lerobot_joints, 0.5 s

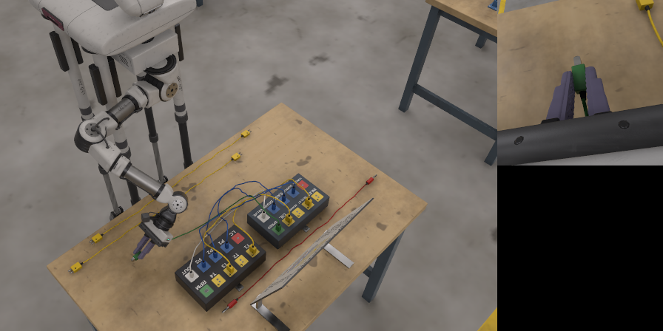R joints 83 98 -116 110 -137 93 124, 614 -429 71, -3 -81 -58, -100 0 5, 15. Torso joints 672. Base. Camera 1511 -815 1649, -45 45 -77, 70 71 1
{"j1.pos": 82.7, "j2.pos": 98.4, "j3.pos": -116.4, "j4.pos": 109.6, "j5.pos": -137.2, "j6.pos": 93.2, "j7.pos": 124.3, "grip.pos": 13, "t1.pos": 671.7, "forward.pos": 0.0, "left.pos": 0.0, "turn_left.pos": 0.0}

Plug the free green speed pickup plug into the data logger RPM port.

{"j1.pos": 77.9, "j2.pos": 110.5, "j3.pos": -111.4, "j4.pos": 107.2, "j5.pos": -120.1, "j6.pos": 90.3, "j7.pos": 84.8, "grip.pos": 0, "t1.pos": 671.8, "forward.pos": 0.0, "left.pos": 0.1, "turn_left.pos": 0.0}
